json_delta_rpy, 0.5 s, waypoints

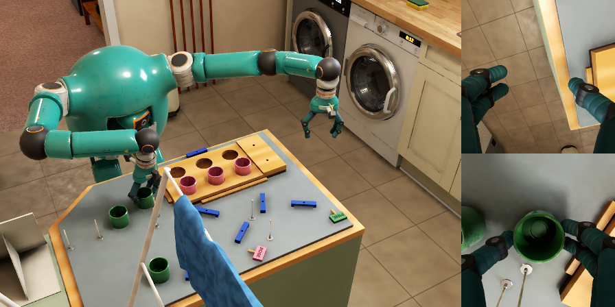R 470 -65 55, -18 -11 -98, -51 86 0, 50, tips 0 -34 146, 12 33 147, -12 33 147. L 565 527 152, 1 -1 -100, -33 -94 1, 70, tips 0 44 145, 12 -43 146, -12 -43 146. Base. Camera 1627 -313 1120, -71 34 -62, 45 89 -2

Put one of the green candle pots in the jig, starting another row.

{"right": {"position": {"x": -1.5, "y": 2.5, "z": 11.2}, "grip": 0.27, "thumb": {"thumb_x": 0.0, "thumb_y": 11.7, "thumb_z": -2.7}, "index": {"index_x": 0.0, "index_y": -8.9, "index_z": -2.1}, "middle": {"middle_x": 0.0, "middle_y": -8.8, "middle_z": -2.1}}, "left": {"position": {"x": 0.1, "y": 0.0, "z": -0.2}, "grip": 0.56, "thumb": {"thumb_x": 0.0, "thumb_y": -0.5, "thumb_z": 0.0}, "index": {"index_x": 0.0, "index_y": 0.2, "index_z": 0.0}, "middle": {"middle_x": 0.0, "middle_y": -0.3, "middle_z": 0.0}}, "base": {"forward": -0.1, "left": -0.2, "turn_left": 0.0}}
